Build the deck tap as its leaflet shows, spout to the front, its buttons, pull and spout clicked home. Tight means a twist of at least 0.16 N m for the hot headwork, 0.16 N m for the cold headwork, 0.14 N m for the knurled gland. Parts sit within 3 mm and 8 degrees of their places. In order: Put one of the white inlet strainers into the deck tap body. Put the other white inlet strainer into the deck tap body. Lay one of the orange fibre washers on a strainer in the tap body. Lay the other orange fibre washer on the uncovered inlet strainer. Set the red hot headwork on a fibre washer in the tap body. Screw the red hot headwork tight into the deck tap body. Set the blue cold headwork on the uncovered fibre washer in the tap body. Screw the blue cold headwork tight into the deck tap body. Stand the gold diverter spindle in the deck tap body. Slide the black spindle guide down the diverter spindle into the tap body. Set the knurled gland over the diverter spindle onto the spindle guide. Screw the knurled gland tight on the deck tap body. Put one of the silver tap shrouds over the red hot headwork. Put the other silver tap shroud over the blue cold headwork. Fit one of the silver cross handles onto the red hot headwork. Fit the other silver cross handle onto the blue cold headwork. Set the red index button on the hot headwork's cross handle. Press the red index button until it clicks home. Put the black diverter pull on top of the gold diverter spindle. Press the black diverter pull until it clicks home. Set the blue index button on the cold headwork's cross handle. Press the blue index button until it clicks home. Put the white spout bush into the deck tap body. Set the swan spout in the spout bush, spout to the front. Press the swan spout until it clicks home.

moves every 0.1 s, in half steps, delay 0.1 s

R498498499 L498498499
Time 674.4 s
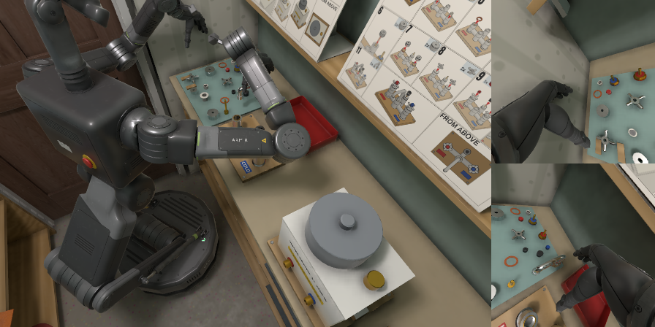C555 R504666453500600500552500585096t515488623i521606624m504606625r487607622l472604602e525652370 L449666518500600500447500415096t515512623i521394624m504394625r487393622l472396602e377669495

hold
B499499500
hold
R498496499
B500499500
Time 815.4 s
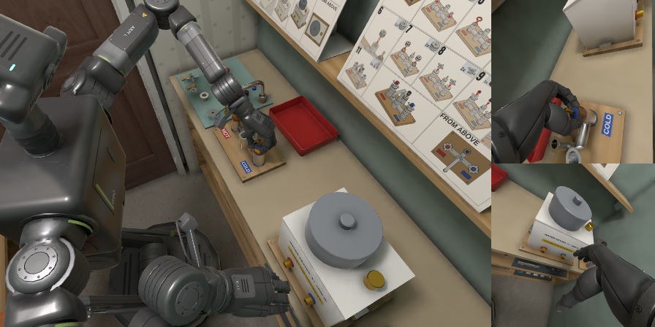C555 R500653280499600500599500517096t515488623i521606624m504606625r487607622l472604602e445628207 L509686394500600500409500541020t516474624i524440625m506438625r490457556l478458551e440605459

L497500503500556500500e493544519
L497500503498554501500e493568525
L497500503498560501500e499582519
L497498503498572501500e512586507
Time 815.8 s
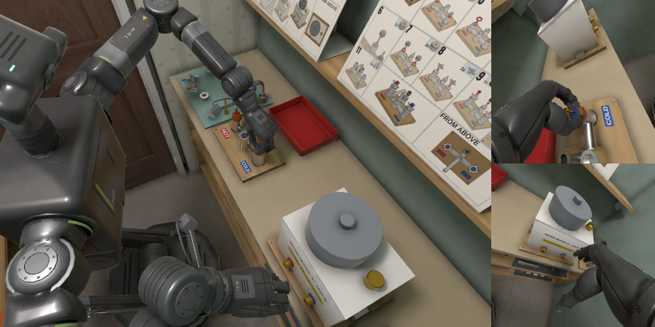C555 R500653280499600500599501517096t515488623i521606624m504606625r487607622l472604602e445628207 L508686394500600501432500574020t515474624i524441625m506438625r490457556l478458551e438611462

L497498503498582501500e522584496
L495498506498594501500
L495500506500606500500t501480494i498511496m499511495
L497498503500584500500t500491498i499505498m500505498
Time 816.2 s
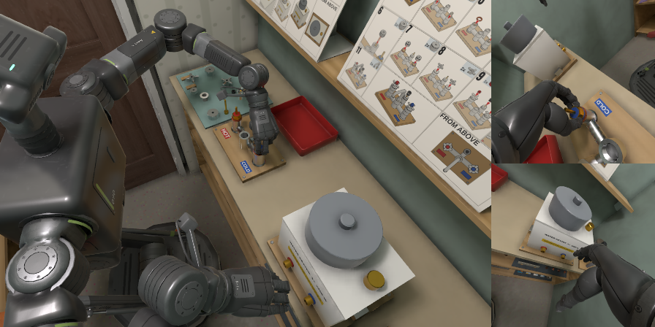C555 R500653280500600500599500517096t515488623i521606624m504606625r487607622l472604602e445628207 L508686395500600500481500598020t515474624i524440625m506437625r490457556l478458551e443627461

L497498503498542501500t501501500i500499500m500501500
Lt500501500m500499500
L497498503501502502500t500501500i500498500m500498500
Lt500502500i500498500m500498500
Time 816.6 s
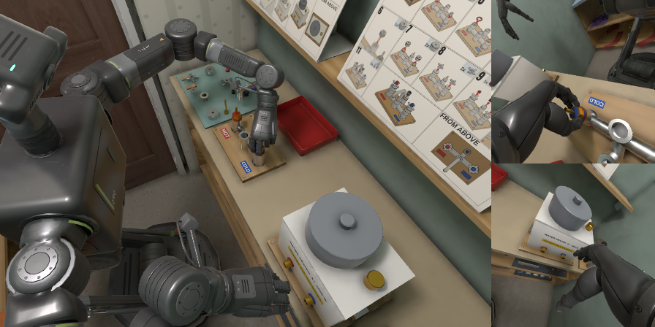C555 R500653280499600500599501517096t515488623i521606624m504606625r487607622l472604602e445628207 L508686395501600499519500598024t515476624i524439625m506436626r490457556l478458551e449630456

Lt500504500i500497500m500497500
Lt500505500i500491500m500492499r500502504l501502502
Lt500502500r500501503l501503503
Lm500496500r500502507l500502505
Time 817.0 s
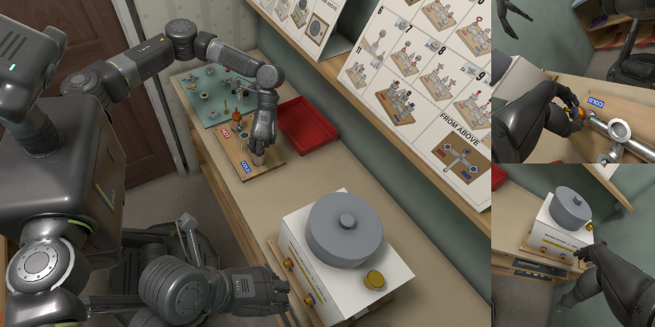C555 R500653280499600500599500517096t515488623i521606624m504606625r487607622l472604602e445628207 L508686395500600500519500598031t515479624i524434625m506431625r490458557l478459552e450630456

L499498498t500499500i499498500r500500504
Lr500500504l500500502
Li500499500r500500502l501500502
Lr500500502
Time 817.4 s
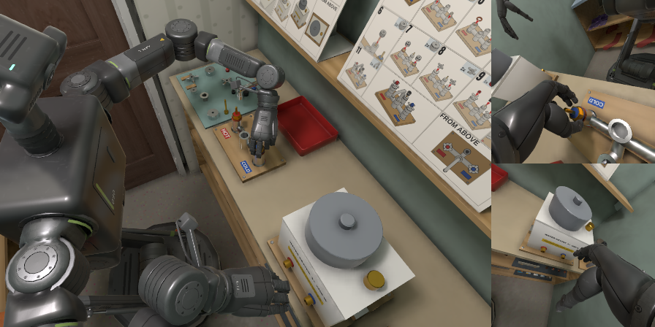C555 R500653280499600500599500517096t515488623i521606624m504606625r487607622l472604602e445628207 L508686395500600500519500598036t515479624i524429625m506427625r490459563l478461556e450630456

Lr500500502l500500502
hold
L498498501500486500500r500501501l500500501
L500498500500446500500e463486530
L500498500501412498500
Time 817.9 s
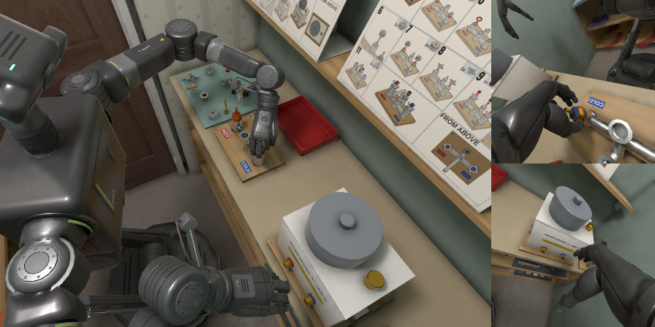C555 R500653280499600500599501517096t515488623i521606624m504606625r487607622l472604602e445628207 L508686394499600500512500599037t515479624i524428625m506427625r490459566l478461559e447629458

L498498501499406498500e443468540
L498498501498414499500e459460525
L500498500500420500500
L500498500500426500500
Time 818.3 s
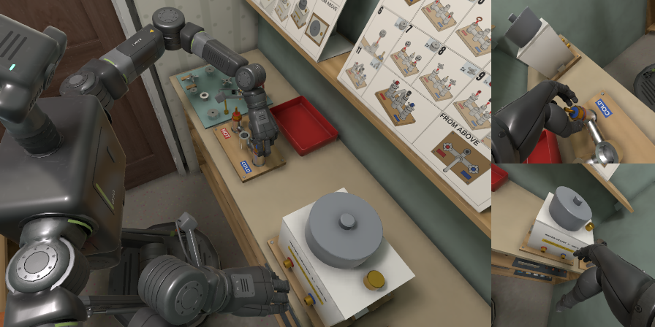C555 R500653280500600500599500517096t515488623i521606624m504606625r487607622l472604602e445628207 L508686395500600500457500590037t515479624i524428625m506427625r490460566l478461559e440624463

L502498499500430500500
L501498502500432500500e499464496
L500498500500432500500
L500498500499428498500
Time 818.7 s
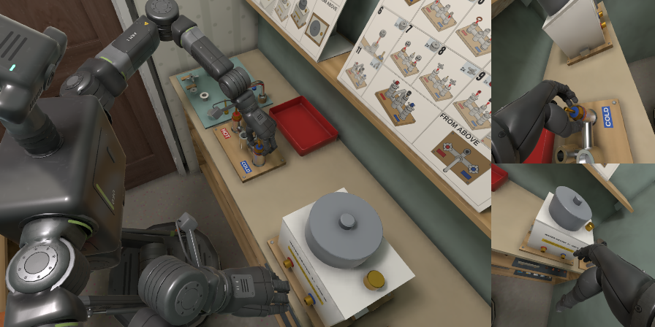C555 R500653280499600500599500517096t515488623i521606624m504606625r487607622l472604602e445628207 L508686395499600501419499559037t515479624i524428625m506427625r490460566l478461559e437616464

L502498501499424498500
L503498503499412498500
L501498502500396500500e560498457
L501498502500386500500
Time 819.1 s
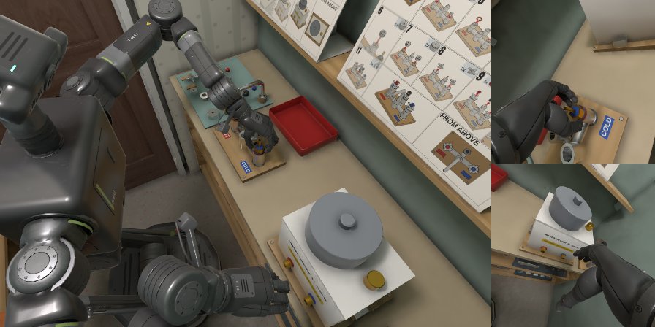C555 R500653280500600500599500517096t515488623i521606624m504606625r487607622l472604602e445628207 L508686395500600500400500500037t515479624i524428625m506427625r490460566l478461559e445616459

L500498500502386499500e581492428
L499498502502386499500
L499498502501386502500t500498500i500501500m500502500
L496500501501386502500t500495500i500504500m500505500e562506421
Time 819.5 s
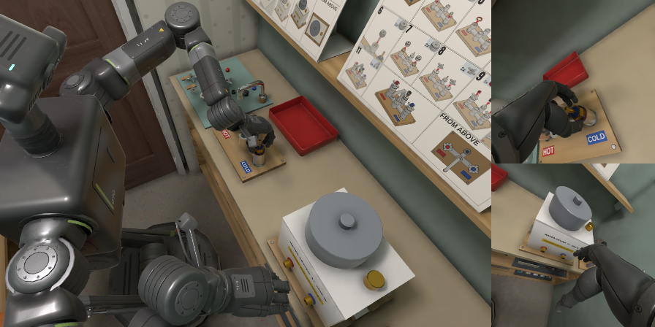C555 R500653280500600500599500517096t515488623i521606624m504606625r487607622l472604602e445628207 L509686395501600500424501436037t515479624i524428625m506427625r490460566l478461559e456616448

L496500501501390502500
L496498501501426502500t500496500i500504500m500505500
L496500501501468502500t500501500i500504500m500505500
Li500504500m500505500
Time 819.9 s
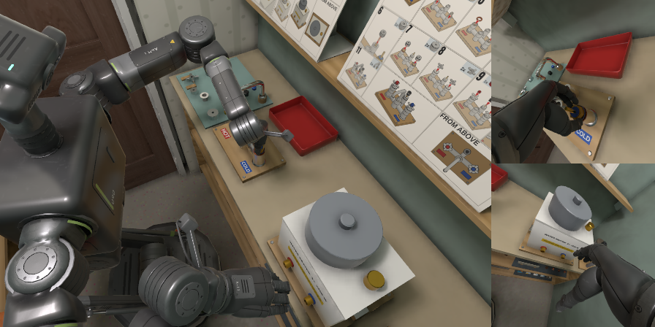C555 R500653280499600500599500517096t515488623i521606624m504606625r487607622l472604602e445628207 L509686395501600500483500401028t515475624i524432625m506432625r490460566l478461559e466618436

Li500504500m500505500
Li500504501m500499500
L498498501499504502500i500502501
L498498501498536501500t501490498i499503499m500505498r500500499e488486516
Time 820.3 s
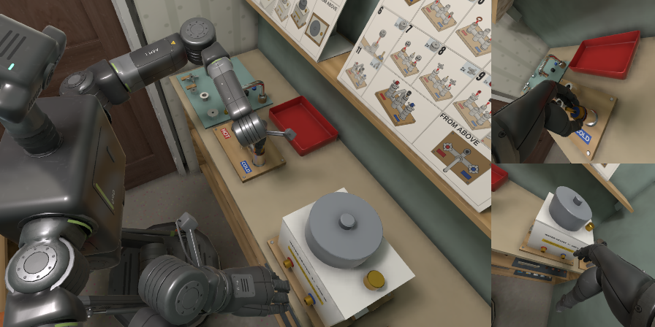C555 R500653280500600500599500517096t515488623i521606624m504606625r487607622l472604602e445628207 L508686395501600500486500401026t515477624i524436626m506436626r490460566l478461559e466618435

L498500501500574500500t502480495i498507497m500511496r500500497l501499498
L496500501500598500500t502478493i498509496m500512495e459480556
L496498501500604500500t500483496i499507498m500509497r500500497l501499497
L499498502500606500500t500482495i499508497m500511496r500500497e438490571
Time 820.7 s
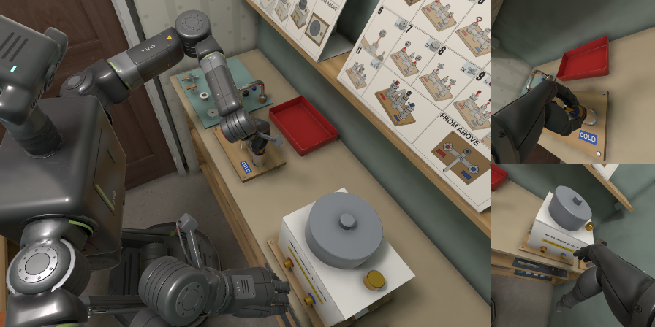C555 R500653280499600500599500517096t515488623i521606624m504606625r487607622l472604602e445629207 L509686395500600500439500421021t517473624i524437625m506437625r490460563l479460557e459615445

Re495492497 L499498502500606500500t500479494i498510497r500500497l500500498
L498498501498604499500t500477492i498511496m499513494r500500497l500500498
L498498501498604499500l500500498
L499498502498598499500r500499497l500499498e437502548
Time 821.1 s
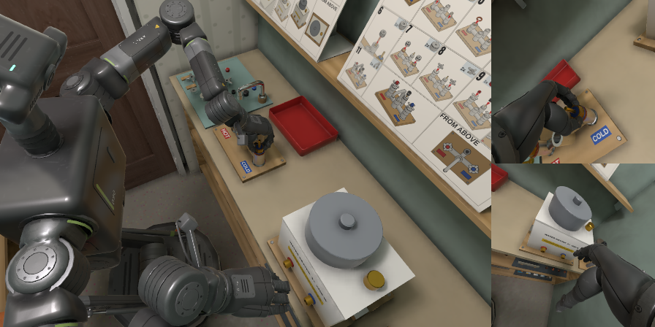C555 R500652280500600500599500517096t515488623i521606624m504606625r487607622l472604602e444627207 L509686395499600501403500474021t516473624i524437625m506437625r490460560l479460555e448614455

L499498502498592501500t499478493l500499498
L499498502498584501500
L499498502498574501500i498510497r499499499l500499498
L499498502498566499500
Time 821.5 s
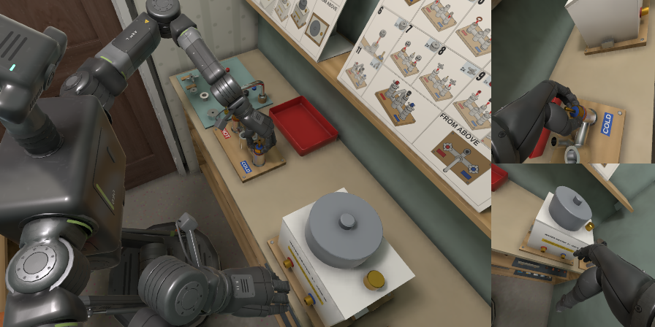C555 R500653280499600500599500517096t515488623i521606624m504606625r487607622l472604602e444628207 L508686395499600501408499538021t516473624i524437625m506437625r490459557l478459552e438614462

L501498502498564499500e496526507
L501498502498566499500r500499499e500552508
L501496502498570501500e509574503
L501498502498576501500
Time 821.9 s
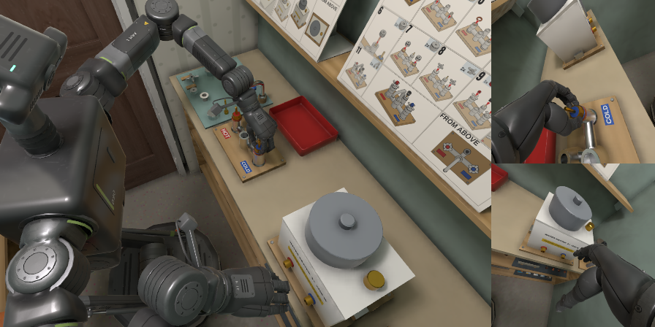C555 R500653280500600500599500517096t515488623i521606624m504606625r487607622l472604602e445628207 L508686395500600501435500576021t516473624i523437625m506437625r490458556l478458551e437619464

L501498502498586501500
L500496500498584501500t499486496i499506498m500508497
L500496500498554501500t500498500i500501500m500502500
Lt500501500i500499500m500499500
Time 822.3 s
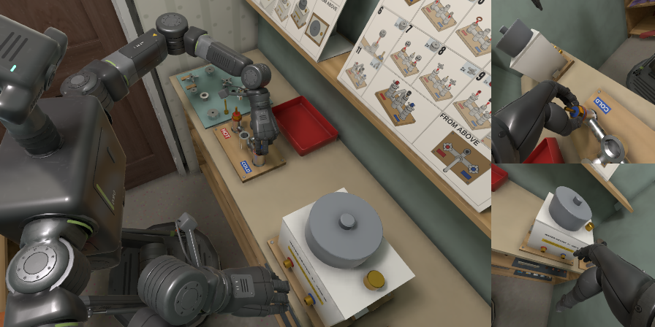C555 R500653280500600500599500517096t515488623i521606624m504606625r487607622l472604602e445628207 L508686395501600500485500599021t516473624i523437625m506437625r490457556l478458551e443629461

Lt499501500i500498500m500498500
Lt499501500i500498500m500498500
Lt499502500i500498500m500498500
Lt499505500i500494500m500494500r500501502l500501502
Lt498505500i500494500m500494500r500501504l500501503
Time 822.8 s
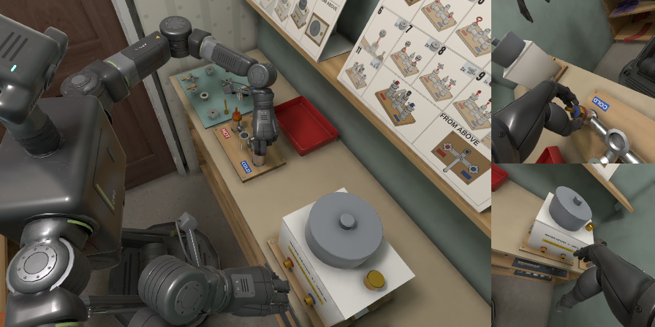C555 R500653280500600500599500517096t515488623i521606624m504606625r487607622l472604602e445628207 L508686395501600500494500600027t517476624i524434625m506434626r490457556l478458551e445630460

Lt499502500r500503505l501502506
L498500501500498500500t499499500m501498500r500501506l500501504
L498500501500468500500l500500502
L499500502502428501500r500499503l500500502
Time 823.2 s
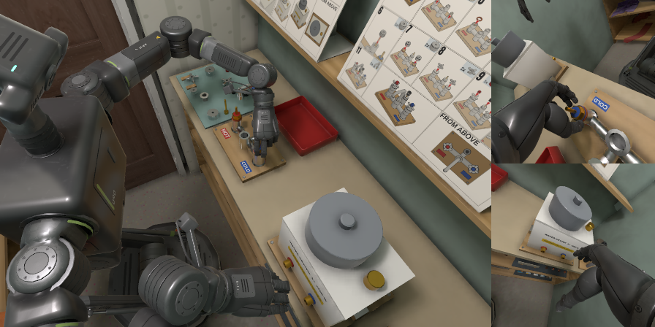C555 R500653280499600500599501517096t515488623i521606624m504606625r487607622l472604602e445628207 L509686395500600500492500600037t515479624i524428625m506428626r490460563l478460556e444630460

L497496503500412500500r500500502e454464528
L498496501499416498500r500500502
L498496499499424498500l501500501
L498500499498428501500e490472503
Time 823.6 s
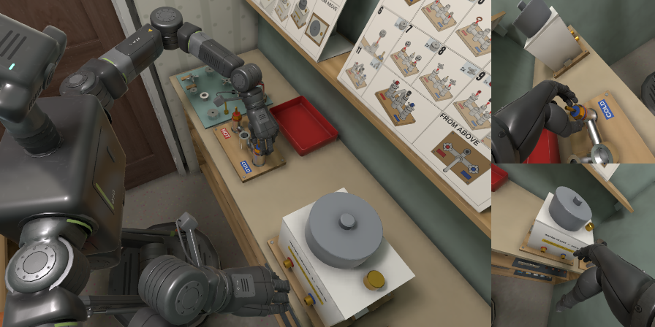C555 R500652280500600500599500517096t515488623i521606624m504606625r487607622l472604602e444627207 L508686395500600501439500579036t515479624i524428625m507428626r490460566l478460558e437623465

L500498500498428501500l500500501
L500498500500428500500l500501501e505482496
L500496500500422500500
L501498502500416500500
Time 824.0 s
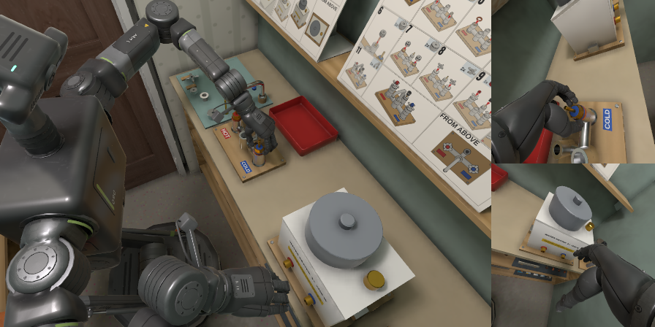C555 R500653280499600500599500517096t515488623i521606624m504606625r487607622l472604602e445628207 L508686395500600500408500540036t515479624i524428625m507428626r490460566l478461559e438619464

L502498501499408498500
L500498500502402499500e563498454
L500498500502396499500
L500498500502394499500e577496431
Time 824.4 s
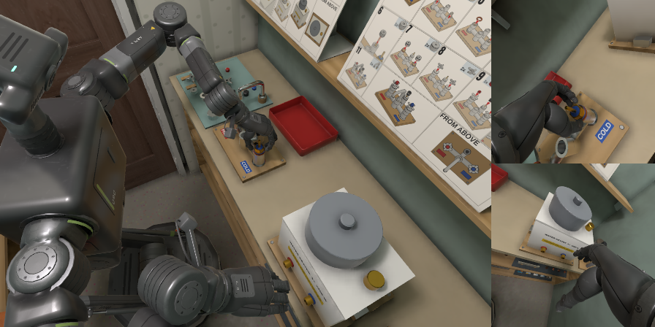C555 R500653280500600500599500517096t515488623i521606624m504606625r487607622l472604602e445628207 L508686395500600499401500486036t515479624i524428625m507428626r490460566l478461559e445620459

L499500502500394500500
L499498502501394502500e567506425
L498502501501394504500e562494423
L498500499501396504500t500499500i500501500m500501500e554458415
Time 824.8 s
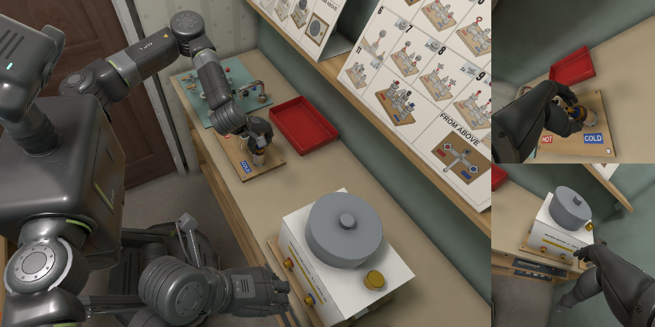C555 R500653280499600500599501517096t515488623i521606624m504606625r487607622l472604602e444627207 L509686395501600499437500423036t515479624i524428625m507428626r490460566l478461559e459620446

L496498501501394502500t500495500i500505500m500506500e541436414
L496494501500394500500
L496498501500420500500t500495500i500505500m500506500
L497500503501460502500t500501500i500505500m500506500
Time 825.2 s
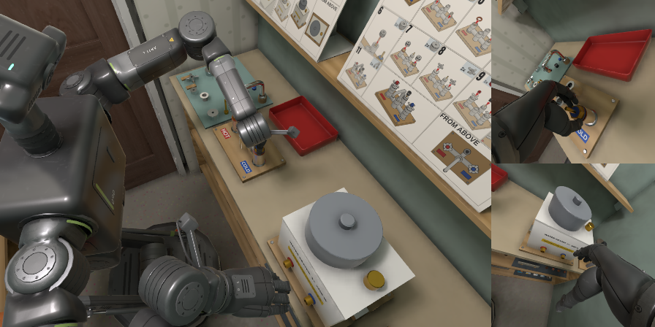C555 R500653280500600500599500517096t515488623i521606624m504606625r487607622l472604602e444627207 L509686395501600500505500400029t515476624i524432625m507432626r490460566l478461559e468613430

L499498502i500505500m500506500
Lt501494499i500502500m500503499
Lt502483496i499505498m499506497r500500497l501499498
Lt502478494i499508497m499508495
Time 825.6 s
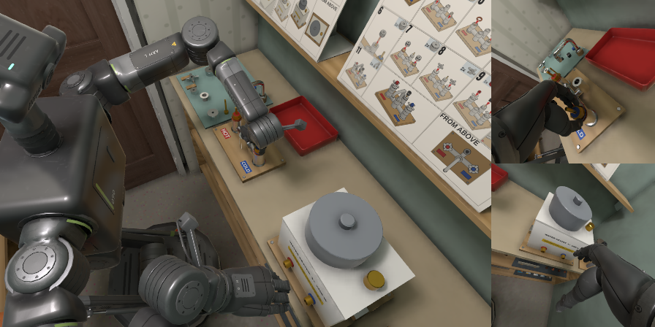C555 R500653280499600500599501517096t515488623i521606624m504606625r487607622l472604602e445627207 L508686395500600500523500403025t515476625i524436626m507436626r490460566l478461559e469614429

L498498501500526500500t501482495r500500497l501500497
L499498502500566500500t501483495i498510497m500511496r500500497l500500498
L497498503498592501500t500483495r500500497l500500498
L499498502500602500500t500482495r500500497l500500498e466476552
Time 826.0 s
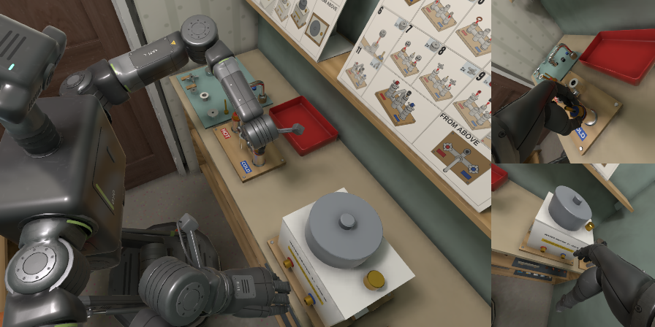C555 R500653280499600500599501517096t515488623i521606624m504606625r487607622l472604602e444627207 L509686395500600500494500400021t516473624i524436625m506436625r490460562l479460556e466612433

L499498502500604500500t500479494i499510497m500511495r500500497l501499498
L498498501500604500500t501476492i499511496m499512494l501499498e451482565
L499498502498604499500t501475491i498512496m499513494r500499497l500499498e441484568
L499498502498604499500t501475492l500500498
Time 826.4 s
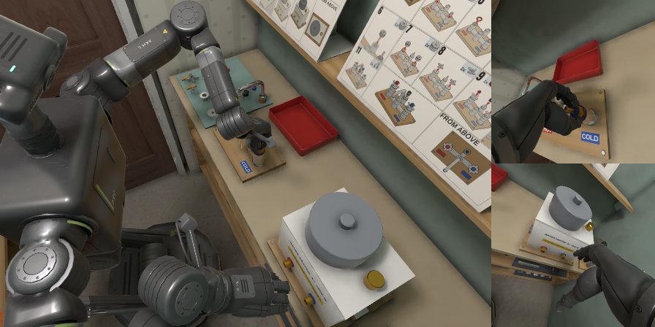C555 R500653280499600500599500517096t515488623i521606624m504606625r487607622l472604602e445628207 L509686395500600500435500424021t516473624i524437625m506437625r490460559l479460554e460610442

L499498502499604498500l500499498
L499498502500604500500e430506565
L499498502500600500500t500475492r499499499l500499499
L499498502498592499500e450494534
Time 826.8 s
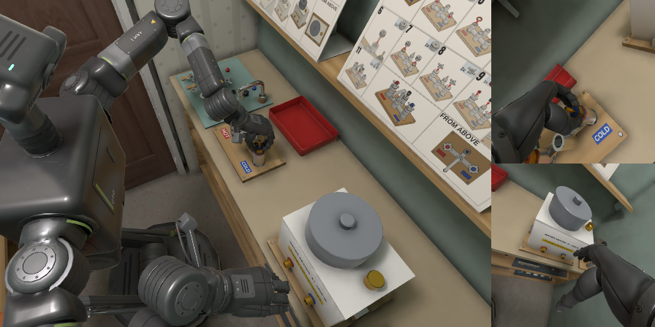C555 R500653280499600500599500517096t515488623i521606624m504606625r487607622l472604602e444627207 L508686395499600501401500486021t516472624i524437625m505437625r490459557l479459551e447609456

L499500502498584499500
L499498502498572501500
L499498502498564501500
L501498502498558501500e496518507
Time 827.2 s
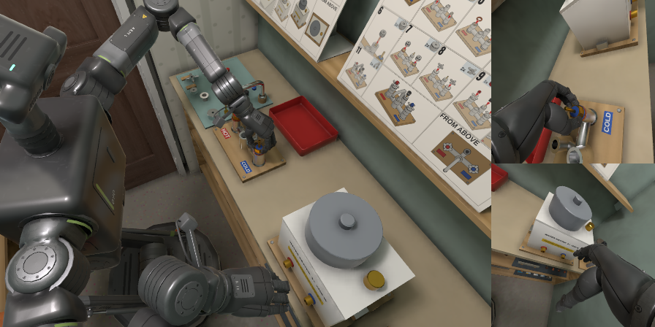C555 R500653280499600500599500517096t515488623i521606624m504606625r487607622l472604602e444628207 L508686395500600501413499549021t515472624i524437625m505436625r490458556l478458551e439607461

L501498502498558499500e496550516
L500498500498564499500e501578516
L500498500498568499500e507586510
L501498502500574500500t499475491m500513495r500499500e516584499
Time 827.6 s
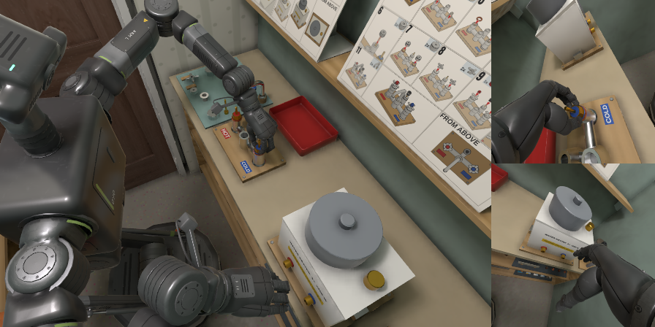C555 R500653280500600500599500517096t515488623i521606624m504606625r487607622l472604602e445628207 L508686395500600500441500581021t515472624i524437625m505437625r490458556l478458551e439620463

L501498502500588500500
L500498500500582500500t499486496i499506498m500507497
L500498500498550499500t500499500i500501500m500501500r500501500
L500498500500518500500t501501500i500499500m500499500
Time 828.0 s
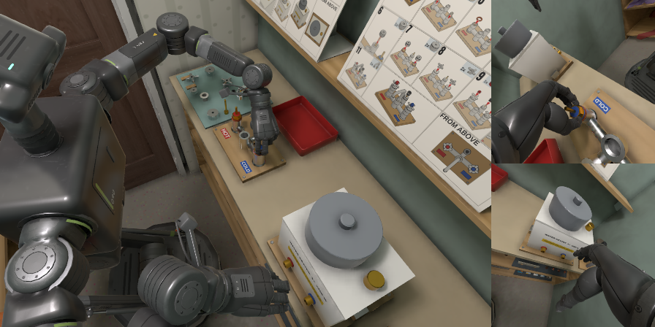C555 R500653280500600500599500517096t515488623i521606624m504606625r487607622l472604602e444627207 L508687395500600500491500600022t515473624i524437625m505436625r490457556l478458551e445629460

Lt500501500i500498500m500498500
Lt500501500i500498500m500498500
Lt499502500i500498500m500498500
Lt499506500i500494500m500494500r500501502l500501501
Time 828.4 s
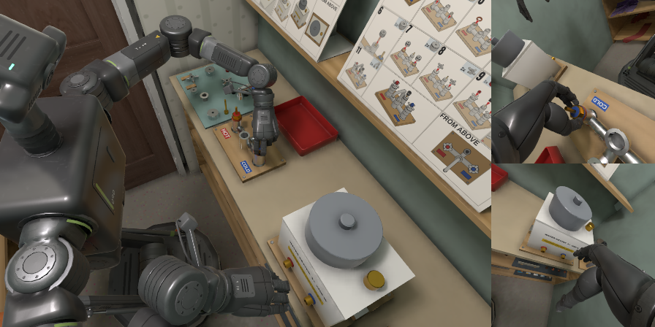C555 R500653280499600500599500517096t515488623i521606624m504606625r487607622l472604602e444627207 L508686395500600500495500600027t516476625i524434625m505433626r490459556l478458551e445629459

Lt499505500r500501506l501502505
Lt500502500i500496500m501496500r500501505l500501504
L498498501500496500500l501502504
L498498501500462500500i500499500r500500502l500501504
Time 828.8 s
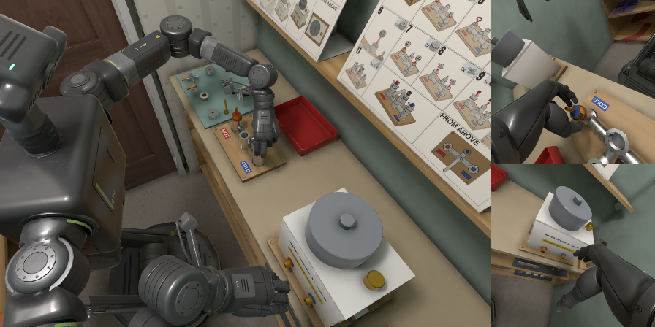C555 R500653280499600500599500517096t515488623i521606624m504606625r487607622l472604602e444627207 L508687395500600500494500600036t515480625i524429625m506428626r490460561l478460555e445629459

L498498501500422500500r500500502l501501504e457470530
L499498502499410498500r500500502l500500503
L498496501499418498500r500500502e466452519
L498498501500426500500r500500502
